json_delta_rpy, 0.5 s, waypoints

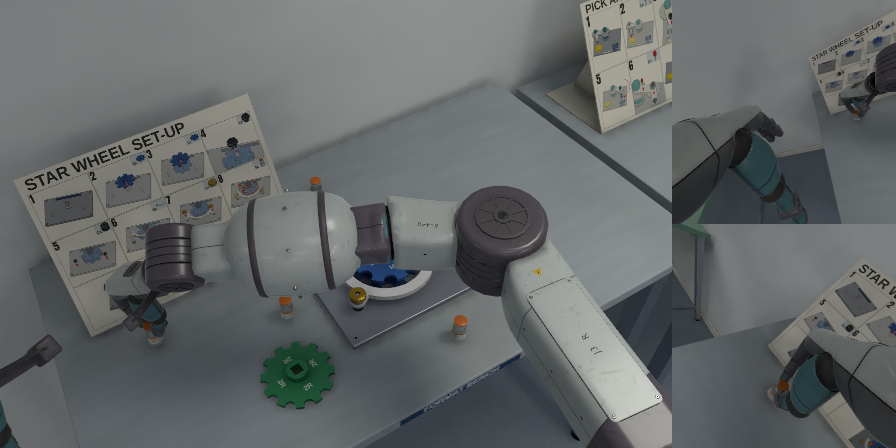R 964 -122 52, 0 -1 -100, 99 13 0, 4, tips 21 40 153, 24 76 155, 9 54 85. L 778 144 314, 0 1 -100, -100 -1 0, 119, tips 22 14 152, 30 -130 154, 6 -130 154. Camera 267 107 946, 49 -49 -72, -75 -66 -6

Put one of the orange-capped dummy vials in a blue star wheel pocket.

{"right": {"position": {"x": -15.4, "y": -14.9, "z": 28.2}, "rotation": {"roll": -0.2, "pitch": 0.3, "yaw": -0.1}, "grip": 0.00, "thumb": {"thumb_x": 1.1, "thumb_y": 14.0, "thumb_z": -4.4}, "index": {"index_x": 2.2, "index_y": -14.3, "index_z": -5.2}, "middle": {"middle_x": 0.0, "middle_y": 0.0, "middle_z": -5.1}}, "left": {"position": {"x": 0.0, "y": -0.3, "z": 0.0}, "rotation": {"roll": -0.4, "pitch": 0.1, "yaw": -0.5}}}
